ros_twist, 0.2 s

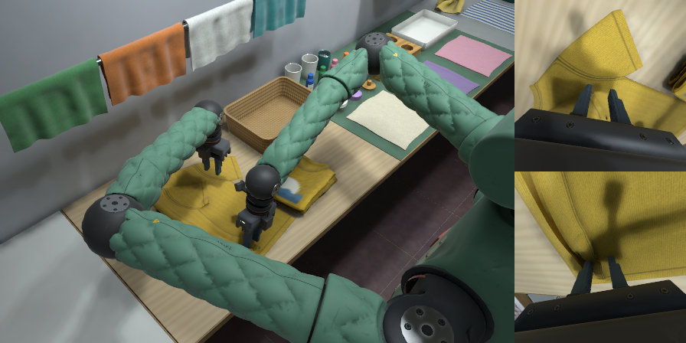R 569 107 21, -1 19 -98, 8 -98 -19, 29. L 828 20 57, -1 0 -100, -96 -29 1, 30. Base. Camera 63 620 1027, 48 -51 -71, -71 -70 2

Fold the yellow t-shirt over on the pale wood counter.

right_twist: {linear: {x: -0.001, y: 0.006, z: 0.004}, angular: {x: 0.00, y: 0.00, z: 0.00}}
right_gripper: {position: 0.024}
left_twist: {linear: {x: 0.000, y: 0.000, z: 0.000}, angular: {x: 0.00, y: 0.00, z: 0.00}}
left_gripper: {position: 0.030}
cmd_vel: {linear: {x: 0.000, y: 0.000}, angular: {z: 0.00}}
